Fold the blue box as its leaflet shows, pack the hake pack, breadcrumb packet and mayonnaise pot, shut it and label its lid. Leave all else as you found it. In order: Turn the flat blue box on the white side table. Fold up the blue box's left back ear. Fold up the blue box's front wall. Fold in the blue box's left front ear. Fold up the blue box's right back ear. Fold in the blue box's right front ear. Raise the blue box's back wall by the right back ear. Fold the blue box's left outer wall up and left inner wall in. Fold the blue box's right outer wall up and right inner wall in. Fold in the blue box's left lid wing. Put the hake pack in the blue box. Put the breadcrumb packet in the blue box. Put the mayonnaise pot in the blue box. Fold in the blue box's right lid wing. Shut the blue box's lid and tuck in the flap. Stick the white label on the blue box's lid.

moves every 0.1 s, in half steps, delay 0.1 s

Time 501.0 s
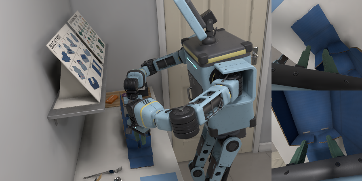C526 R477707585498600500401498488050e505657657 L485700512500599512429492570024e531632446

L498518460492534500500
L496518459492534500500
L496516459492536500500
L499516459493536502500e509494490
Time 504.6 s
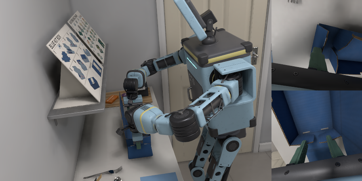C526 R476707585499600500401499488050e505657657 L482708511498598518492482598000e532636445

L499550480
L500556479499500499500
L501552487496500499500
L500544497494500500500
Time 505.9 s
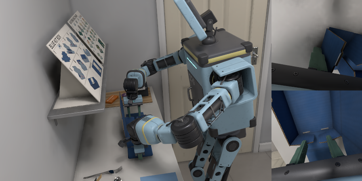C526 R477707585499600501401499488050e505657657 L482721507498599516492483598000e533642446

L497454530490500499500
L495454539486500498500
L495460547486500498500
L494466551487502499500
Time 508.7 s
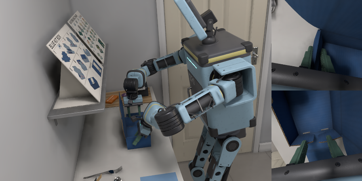C526 R477707585499600500401499488050e505657657 L474714531442581495492500600017e519641464

L498528493499500499500
L498532493
L498540496
L500534497
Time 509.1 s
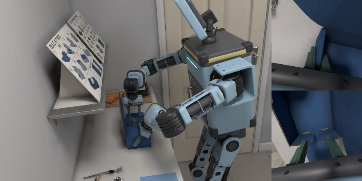C526 R477707585498600500401498488050e505657657 L473717530442581496492499600010e520643463

L500530497
L497526497500500500497
hold
L497524497
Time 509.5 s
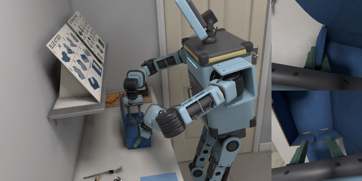C526 R477707585499600500401499488049e505657657 L474719530444583495492500600009e519643464

hold
hold
R503496503 L497518497
R504468504500502497480 L497514497
R499464513500516500500e498480514
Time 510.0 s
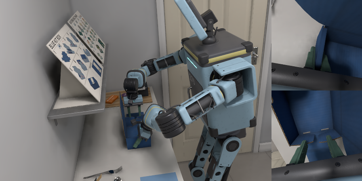C526 R477706586500600500401500488050e505657657 L474719530444583496492500600009e519643463

R497480521500530500500 L497512497
R496494526500536500500
R494496527500538500500
R494498527499538499500
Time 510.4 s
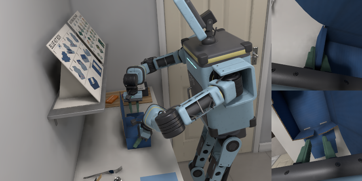C526 R477701590499600500401499510029e506654662 L474719530444583496492500600009e519643463

R496500529500536497500
R496500529501536499500
R496504529500538500500
R497506530500538500500
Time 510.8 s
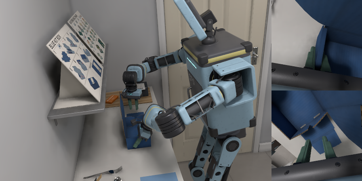C526 R476700597500600500407500538029e509655667 L474719530444583496492500600009e519643463

R495508533500536500470
R496512534503536500500
R496516534503536500500
R496516534501536501500
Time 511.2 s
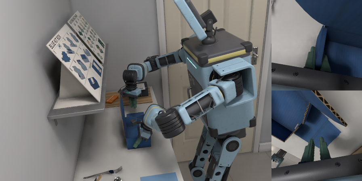C526 R475701604499600501422499562000e512656672 L474719530444583496492500600009e519643463

R496516537500538500500
R496516537500538500500
R496518537503536500500
R495516536503536500500
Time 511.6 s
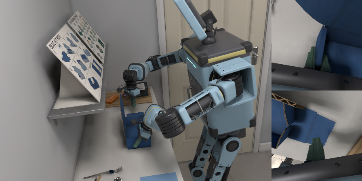C526 R475704611499600502440498580000e515657676 L474719530444583496492500600009e519643463

R495516536501538501500e515496522
R496516537501538501500
R496516537501536501500
R496520537503536500500
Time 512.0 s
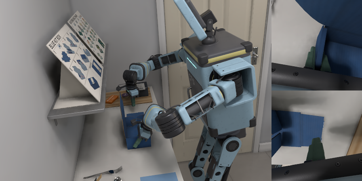C526 R474707620499600504468496595000e520656681 L474719530444583496492500600009e519643463

R496530537504534501500
R495558533507526501500
R496580529510516501500
R498572514507508501500
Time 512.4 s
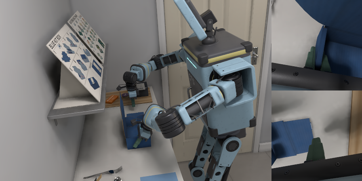C526 R473717628499600508490492599000e523660683 L474719530444583496492500600009e519643463

R499544501
R499520499
hold
hold
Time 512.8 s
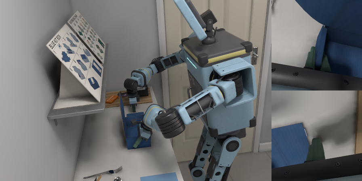C526 R473724629499599510492490599000e524662682 L474719530444583496492500600009e519643463

R498504496
R500502492
R500500482
R500500473
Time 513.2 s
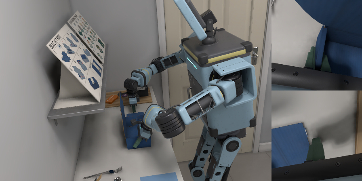C526 R473724627499599511492489599000e523663681 L474719530444583496492500600009e519643463

R500494482
R500486492
R500478492
R501472487
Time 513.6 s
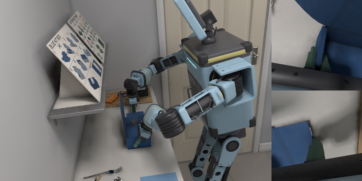C526 R473722626499599511492489599000e522662680 L474719530444583496492500600009e519643463

R502466483
R502462477
R501464472
R504468466
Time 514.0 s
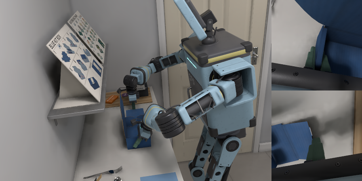C526 R474714623499599511492489599000e520660679 L474719530444583496492500600009e519643463

R503470460493498499500
R505476453486498498500
R504484447476500497500e496500496
R504494442469500496500
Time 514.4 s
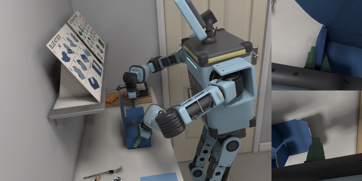C526 R474708615499600505492495600000e518660677 L474719530444583496492500600009e519643463

R504502445469500496500
R503508452472498499500
R500524479479498500500
R497538506487500499500
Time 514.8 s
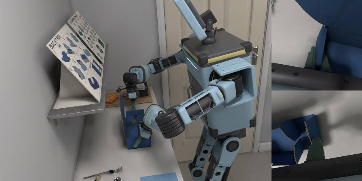C526 R475709605501599483491517598000e519662676 L474719530444583496492500600009e519643463

R497550521
R497556521501500499500
R498552511504500498500
R497542503504500501500
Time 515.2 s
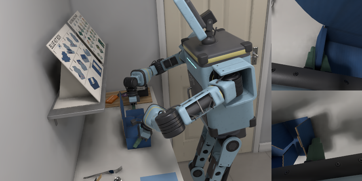C526 R475721609502598481492519598000e523666678 L474719530444583496492500600009e519643463

R499524499
hold
R499502499
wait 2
R500500494
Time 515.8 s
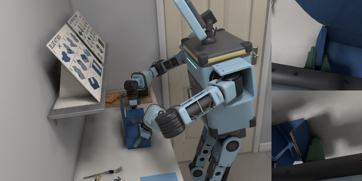C526 R475724609501598482492518598000e523667678 L474719530444583496492500600009e519643463

R499496489
R501482487
R501468484501500499500
R502458477506500500500
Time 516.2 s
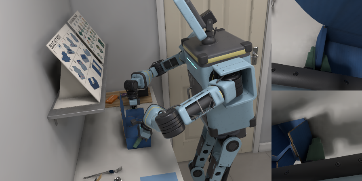C526 R475722608501599483492517598000e523667677 L474719530444583496492500600009e519643463

R503454470510500501500
R504456463513498501500
R505460456514498499500
R506468449513498501500
